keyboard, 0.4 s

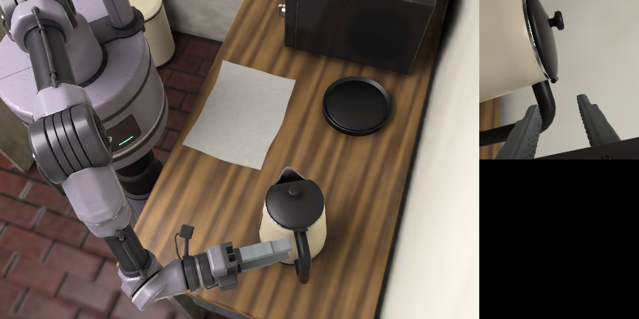R 19 898 272, 96 9 25, 8 -100 2, 46. Camera 1100, -6 88 46, 100 7 0

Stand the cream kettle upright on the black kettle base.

> a1 f19 i1 l3
